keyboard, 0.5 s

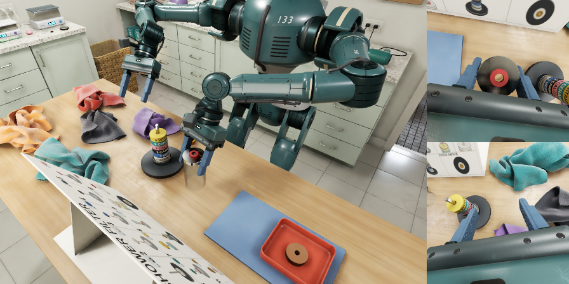R -248 417 714, -26 71 -65, -92 2 39, 73. L -50 475 472, -30 90 -31, -73 0 68, 57. Base. Camera 610, 0 65 76, 100 -1 0

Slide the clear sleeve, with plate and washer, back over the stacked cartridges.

L> r10 s1 x10
